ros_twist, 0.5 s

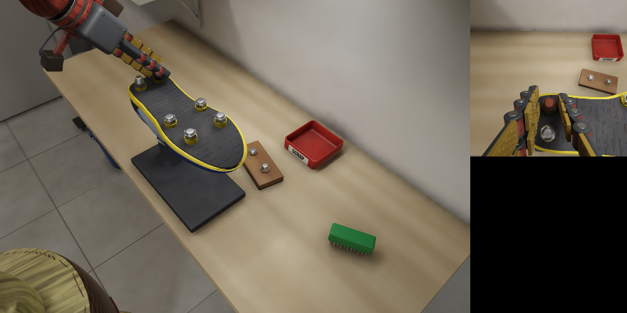R 463 147 245, 58 9 -81, 15 -99 0, 27. Camera 255 -395 632, 39 54 -75, 81 -59 -1

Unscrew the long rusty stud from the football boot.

twist: {linear: {x: 0.002, y: 0.005, z: 0.002}, angular: {x: 0.01, y: -0.01, z: -1.25}}
gripper: {position: 0.027}
